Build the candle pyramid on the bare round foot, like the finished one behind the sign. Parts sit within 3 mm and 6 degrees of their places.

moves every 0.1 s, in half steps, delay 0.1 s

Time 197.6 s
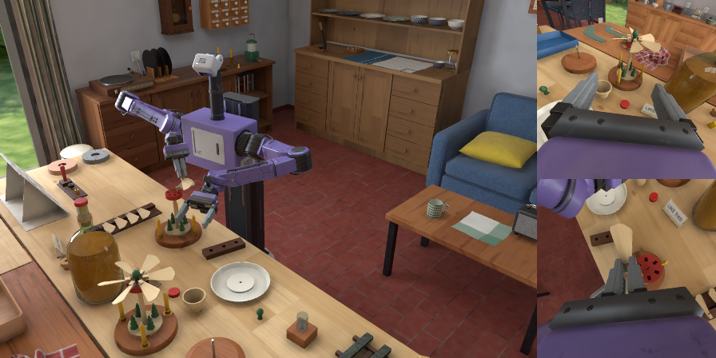C528 R414713649526579444410499457011e341665740 L431721578466528410406500535094e531695648

R491504489
R481508475
R468518457500502500500
R460524449
R467528455
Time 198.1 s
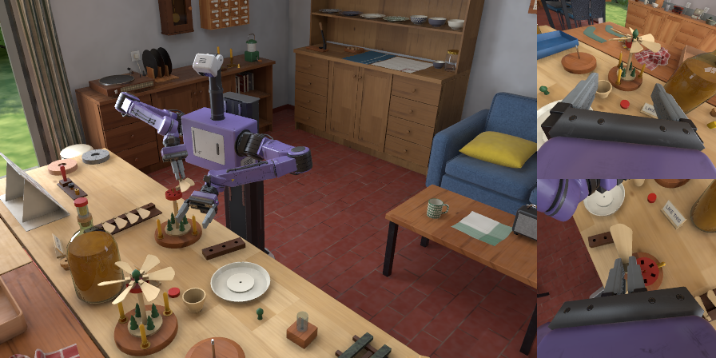C528 R410715645525579444409499458011e341668738 L432721578466528410406500535094e531695648

R477528469
R488520485
hold
hold
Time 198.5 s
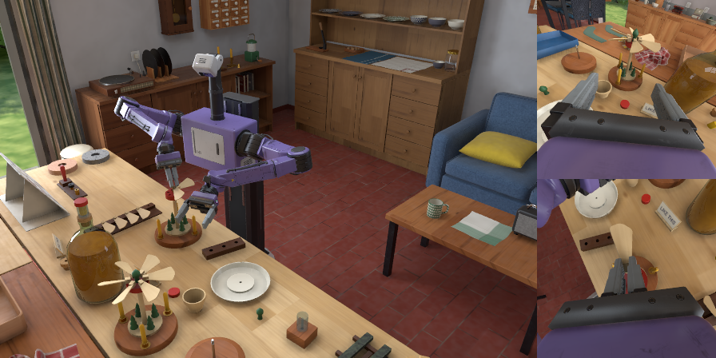C528 R407719640525579444409499458011e340670736 L432721578466528410406500535094e531695648

hold
R500502500
R500506500
R500510500
R502512501
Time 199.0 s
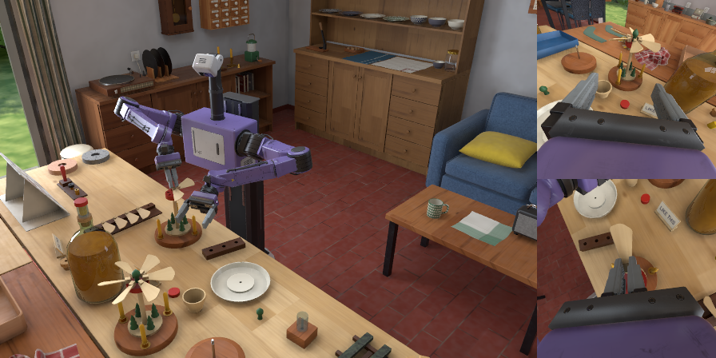C528 R406720640525579443409499458011e340671736 L432721578466528410406500535094e531695648

R502514501
R500514500
hold
hold
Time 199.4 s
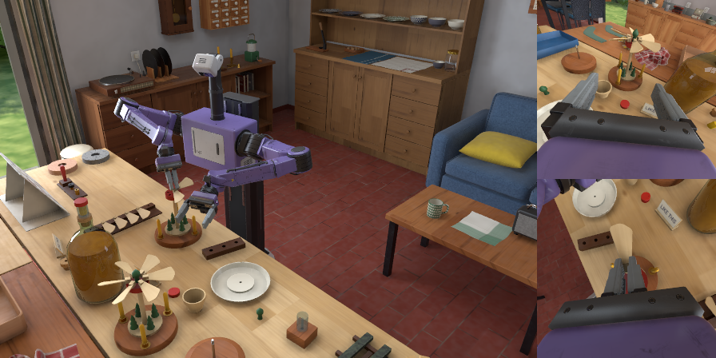C528 R407722640525579443409499458011e340671736 L432721578466527410406500535094e531695648

R500502500
hold
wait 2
R499506502
R499510502
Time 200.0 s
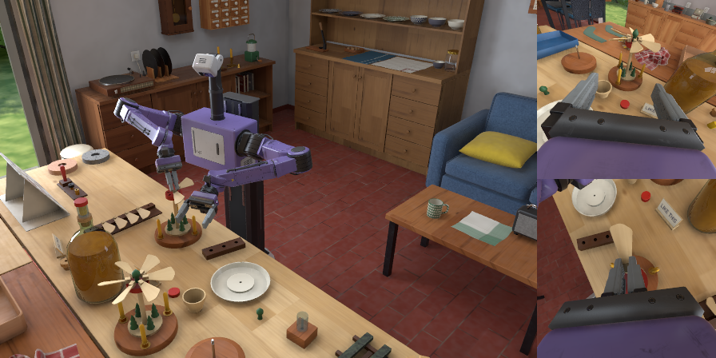C528 R407723640525579443409499458011e340672736 L432721578466528410406500535094e531695648

R500510500
R500506500499500502510
R500502500499500502505
hold
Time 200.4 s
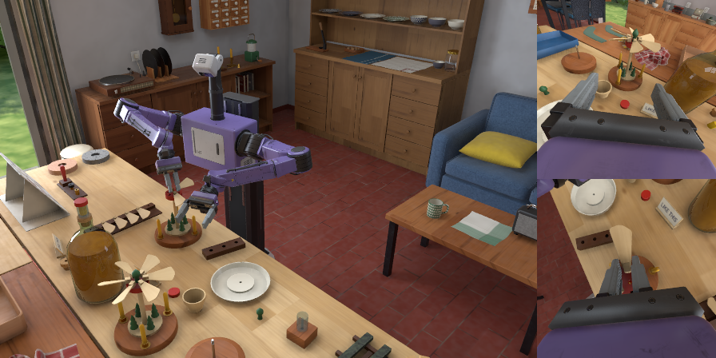C528 R406724640525579443409498458016e340672736 L432721578466528410406500535094e531695648

hold
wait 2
R500484500
R497466501
R484440505499500497500
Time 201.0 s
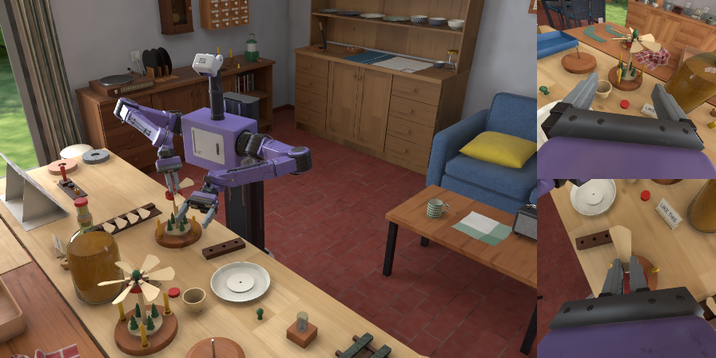C528 R406722640524579443409498458016e340671736 L432721578466528410406500535094e531695648

R465426509499498497500
R433448517497494497500
R403484524495490496513
R385522529495488496500
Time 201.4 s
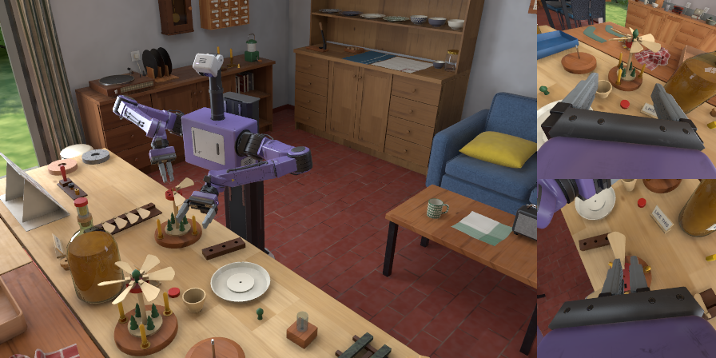C528 R397714642527577443410498456027e334672743 L432721578466527410406500535094e531695648

R378540529495486496500
R382552530495486496500
R385556529495488496500
R387558529495488496500
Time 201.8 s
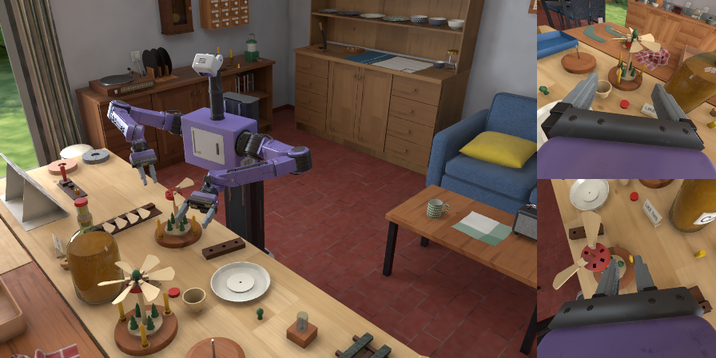C528 R377721647534574442414499449029e323682755 L431721578466528410406500535094e531695648

R385560529495488496500
R385562529495488496500
R387564527495488496500
R389568528497488497500
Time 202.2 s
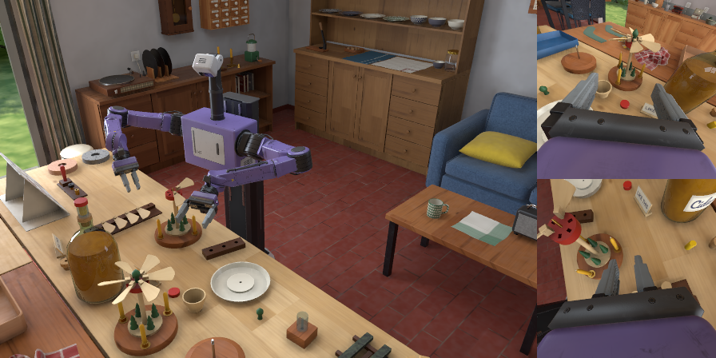C528 R358731652540572443418500443029e318693766 L431721578466528410406500535094e531695648

R391570529497488497500
R392572527495490496500
R394574527495490496500
R394576525495490496500
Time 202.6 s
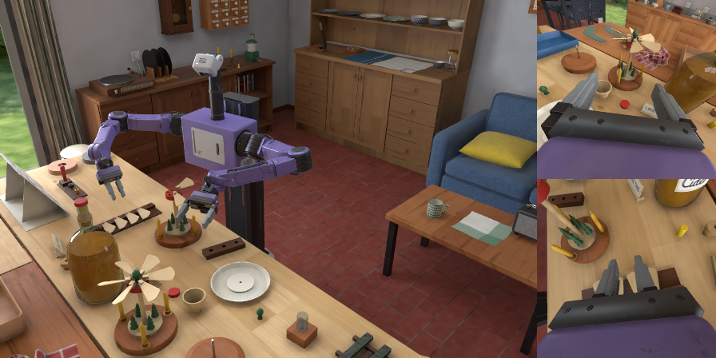C528 R339743657545569443422500438029e316701772 L432721578466528410406500535094e531695648

R396578526497488497500
R405576525497490497500
R415570522496490499500
R435556516496494499500
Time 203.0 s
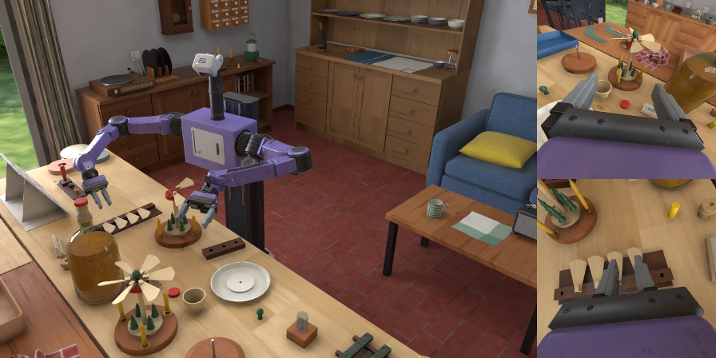C528 R322756661550567445426500433029e316708772 L431721578466528410406500535094e531695648

R454540512498496499500
R475522506498498499500
hold
hold
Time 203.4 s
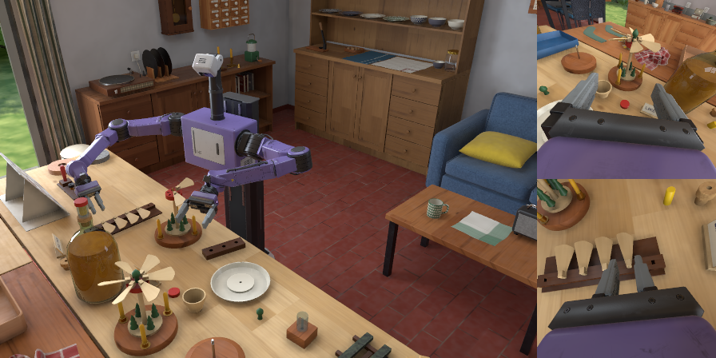C528 R316762663552566445427500431029e316710771 L431721578466528410406500535094e531695648

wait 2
R506510496
R511522491499500502500
R518536483499500504500
R522542478497500503500
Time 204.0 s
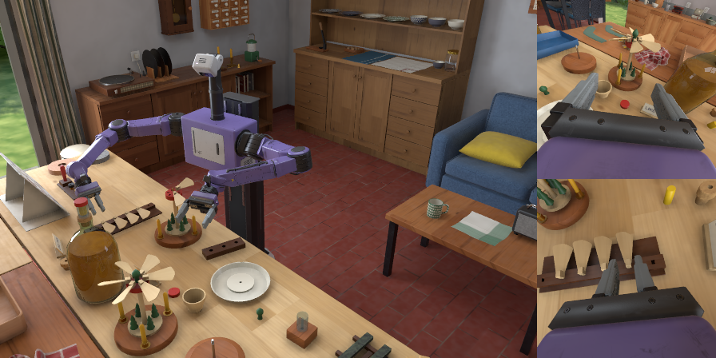C528 R317764662551566445427499431029e316711770 L432721578466528410406500535094e531695648

R520538479
R516530484
R510516491
hold
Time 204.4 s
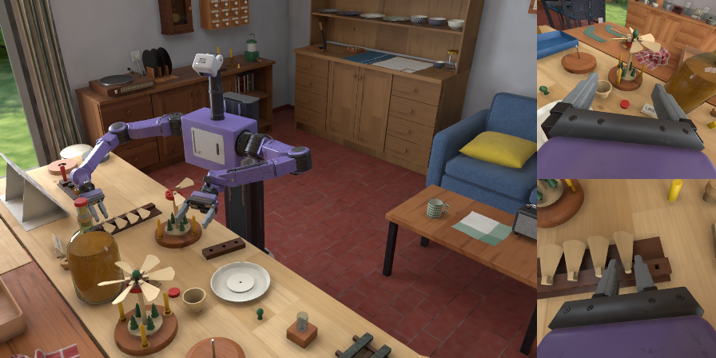C528 R321770659551566444427498431029e317714767 L431721578466528410406500535094e531695648

R500502500
hold
R499500502500500500478
hold
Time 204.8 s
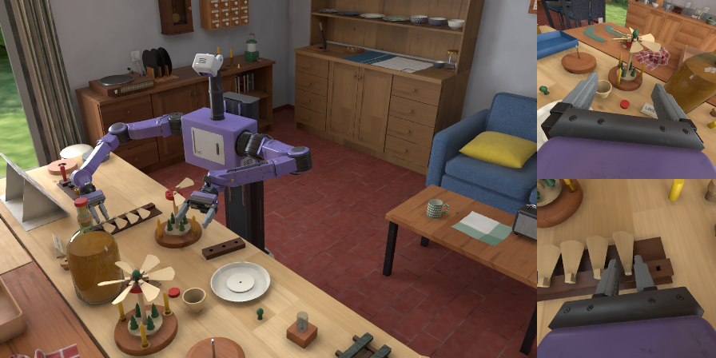C528 R321770658551566444427498431028e317714767 L431721578466528410406500535094e531695648

R500500500
hold
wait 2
R500484500
R502464501
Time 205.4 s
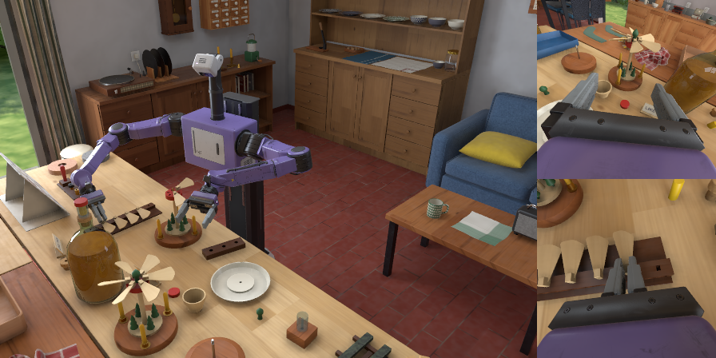C528 R321770658551566444427498431011e317714767 L432721578466527410406500535094e531695648

R511432499500498500500
R523406499500494500500
R536386500500490500500
R544376500500488500500
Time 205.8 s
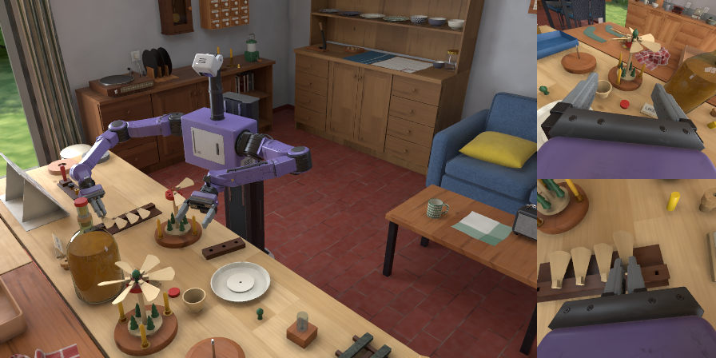C528 R323759658551566445429497430011e316708769 L431721578466527410406500535094e531695648

R551372500501488498500
R553370499501486498500
R559372499501486498500
R565374501501484498500
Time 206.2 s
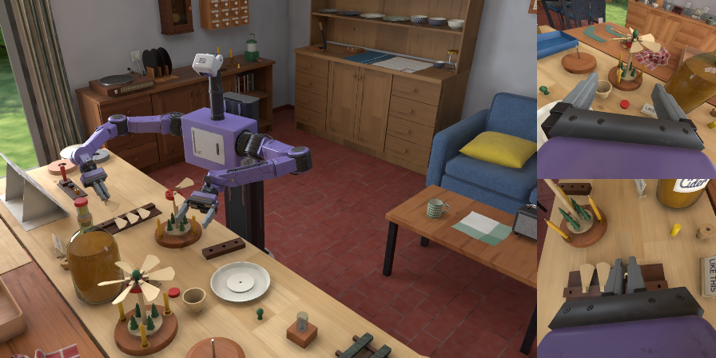C528 R331737658556566449434498425011e316700769 L431721578466527410406500535094e531695648

R574382500501482498500
R584390501501480498500
R599404500501476498500
R614420501501472498500
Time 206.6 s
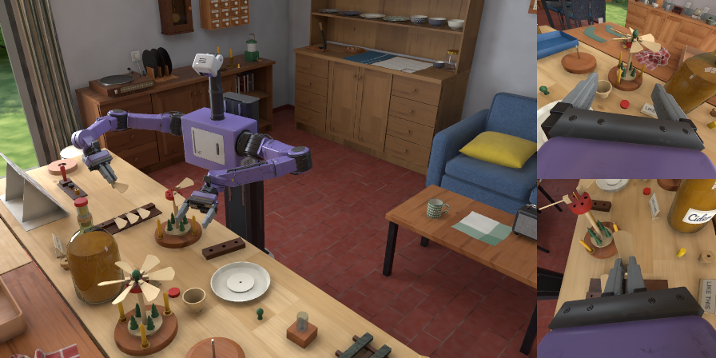C528 R344717658561565455442499419011e318693765 L431721578466527410406500535094e531695648

R626446501501468498500
R635468499501466498500
R639490501501466496500
R641502501501466496500
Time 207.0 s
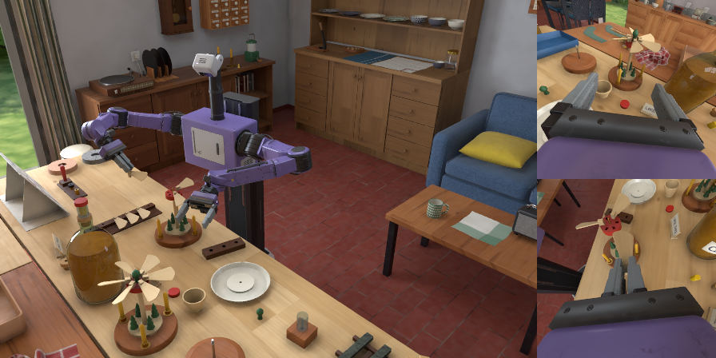C528 R366708658569565468458500409011e321689756 L432721578466527410406500535094e531695648

R641510501501466496500
R639516501501466498500
R632518503501468498500
R618518502501472498500
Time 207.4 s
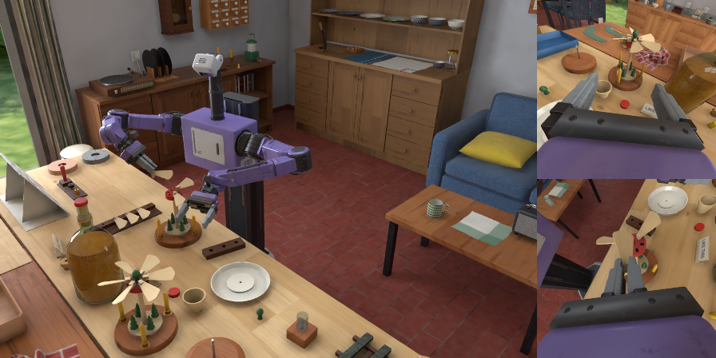C528 R387710658574564481475501403011e324689748 L431721578466528410406500535094e531695648

R592516502501478496500e529500451
R565512501501484498500
R536508500
hold
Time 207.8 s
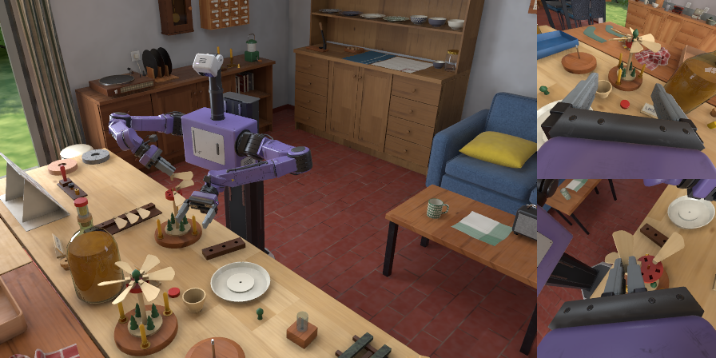C528 R405713658577564493490502401011e330689738 L432721578466528410406500535094e531694648

hold
hold
hold
R506502489500498500500
R512508472500496500500
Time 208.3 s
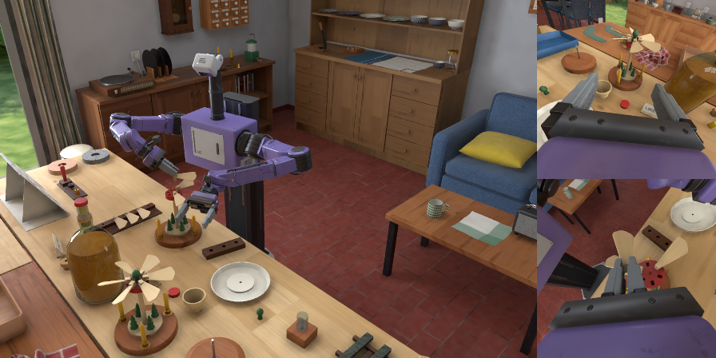C528 R406713658577564494490502400011e330689737 L431721578466528410406500535094e531694648

R522516453501494498500
R527524439
R524528447498496499500
R517528463
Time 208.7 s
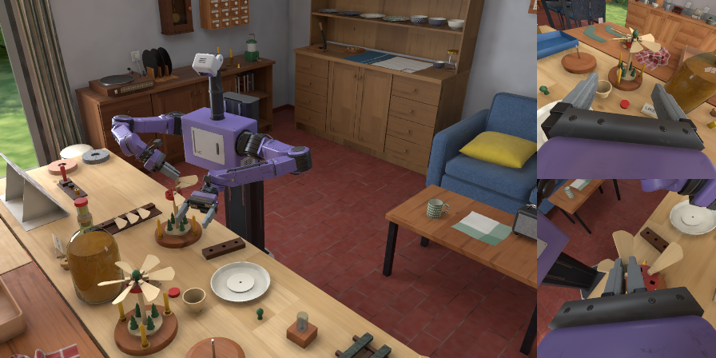C528 R409716650578563497494502400011e337691728 L432721578466528410406500535094e531694648

R506520483
R500510494
R500504500500500500500
hold
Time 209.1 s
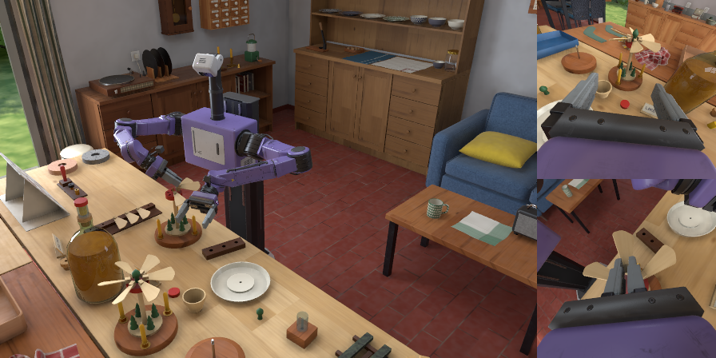C528 R411719646577563496494501400011e338692727 L431721578466527410406500535094e531694648

hold
hold
R500502500
R500504500
R501508498
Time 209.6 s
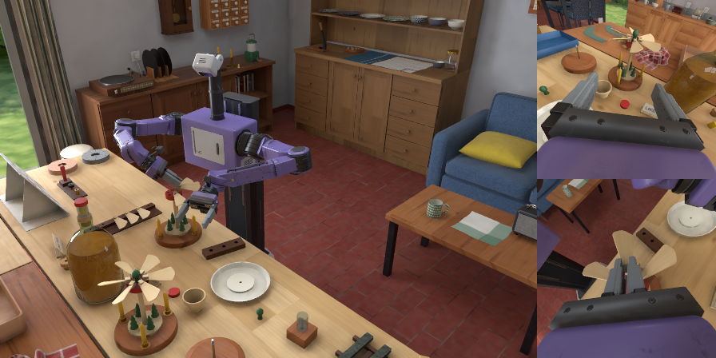C528 R411719647577563497494501400011e338692727 L432721578466528410406500535094e531694648

R500512500
R500514500
R500514500
R500510500
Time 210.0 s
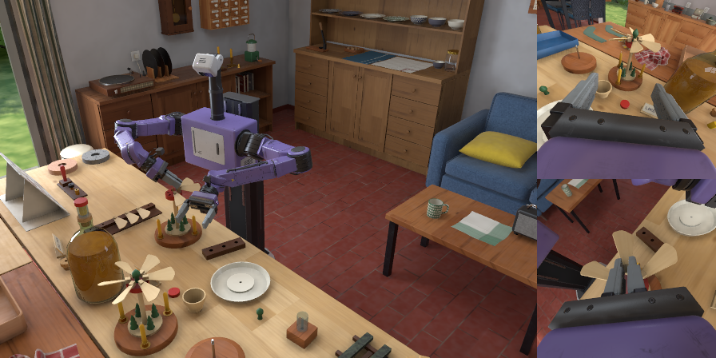C528 R411721646577563497494501400011e338693726 L432721578466528410406500535094e531694648

hold
hold
hold
R500506500
R500510500
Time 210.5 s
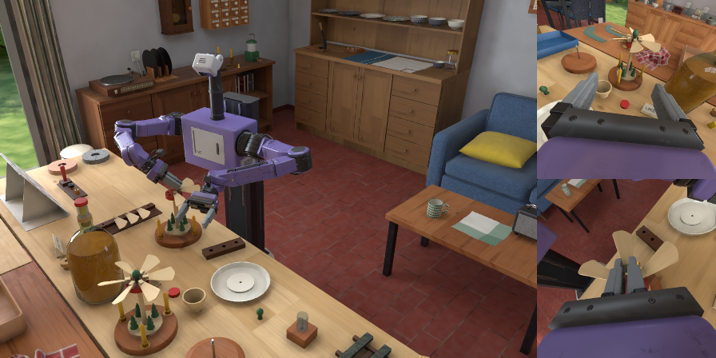C528 R411722646577563497494501400011e338694726 L432721578466528410406500535094e531694648

R500510500
R500506500500500500510
R499502502500500500506
hold
